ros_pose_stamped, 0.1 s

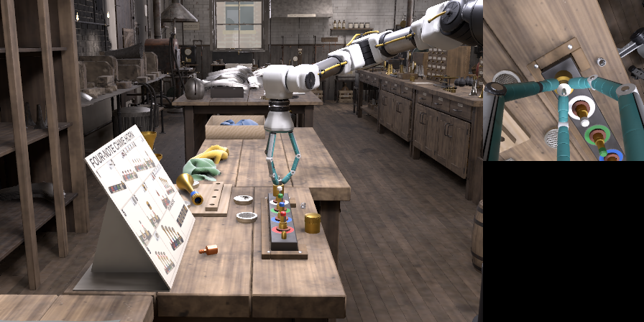R 421 -471 81, 0 0 -100, -17 98 0, 15, tips 0 -13 199, 12 7 199, -12 7 199. Base. Camera 1003 916 471, -31 -93 -22, -95 32 -1
pose: {position: {x: 0.4213, y: -0.4714, z: 0.0811}, orientation: {x: 0.087, y: -0.996, z: 0.000, w: 0.001}}
gripper: {position: 0.0149}
thumb: {thumb_x: 0.0000, thumb_y: -0.0134, thumb_z: 0.1987}
index: {index_x: 0.0124, index_y: 0.0070, index_z: 0.1994}
middle: {middle_x: -0.0120, middle_y: 0.0067, middle_z: 0.1995}
base: {forward: 0.0000, left: 0.0000, turn_left: 0.000}

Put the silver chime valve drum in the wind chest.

pose: {position: {x: 0.4216, y: -0.4706, z: 0.0807}, orientation: {x: 0.087, y: -0.996, z: 0.000, w: 0.001}}
gripper: {position: 0.0142}
thumb: {thumb_x: 0.0000, thumb_y: -0.0144, thumb_z: 0.1987}
index: {index_x: 0.0130, index_y: 0.0070, index_z: 0.1999}
middle: {middle_x: -0.0126, middle_y: 0.0067, middle_z: 0.2000}
base: {forward: -0.0001, left: -0.0001, turn_left: 0.000}
